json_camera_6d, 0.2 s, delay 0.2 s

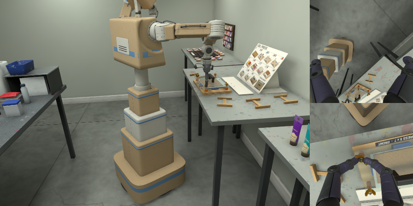R 354 -129 1544, 6 91 40, 19 -40 89, 11, tips 0 -14 145, 0 14 146. L -5 -601 2090, 6 92 40, 74 -31 60, 126, tips 0 101 127, 0 -103 129. Base. Camera 1412, -6 -92 -40
{"right": {"position": [0.354, -0.129, 1.544], "rotation": [-0.979, -0.022, 0.202, 0.194, -0.403, 0.895], "gripper": 0.011, "thumb": [0.000, -0.014, 0.145], "index": [0.000, 0.014, 0.146]}, "left": {"position": [-0.005, -0.601, 2.090], "rotation": [-0.672, -0.259, 0.693, 0.738, -0.307, 0.601], "gripper": 0.126, "thumb": [0.000, 0.101, 0.127], "index": [0.000, -0.103, 0.129]}, "base": [0.000, 0.000, 0.000]}

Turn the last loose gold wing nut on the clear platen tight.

{"right": {"position": [0.349, -0.200, 1.513], "rotation": [-0.979, -0.021, 0.202, 0.193, -0.403, 0.895], "gripper": 0.037, "thumb": [0.000, -0.034, 0.146], "index": [0.000, 0.032, 0.147]}, "left": {"position": [-0.005, -0.601, 2.089], "rotation": [-0.673, -0.259, 0.693, 0.738, -0.305, 0.602], "gripper": 0.126, "thumb": [0.000, 0.102, 0.126], "index": [0.000, -0.103, 0.129]}, "base": [0.000, 0.000, 0.000]}
